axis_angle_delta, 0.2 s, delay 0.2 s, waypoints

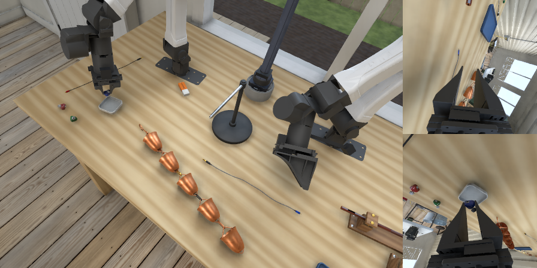R 331 -409 57, 28 11 -95, -77 62 -15, 21. L 317 250 78, 78 23 -58, 58 7 81, 29. Camera 700 129 672, -52 -25 -82, -51 86 5

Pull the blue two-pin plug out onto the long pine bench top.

right position: 0.0 0.0 0.1; rotation: 0.45 -0.17 0.88 0.1; gripper: 1.7
left position: 0.8 0.4 -0.9; rotation: -0.04 1.00 -0.07 9.7; gripper: 2.6
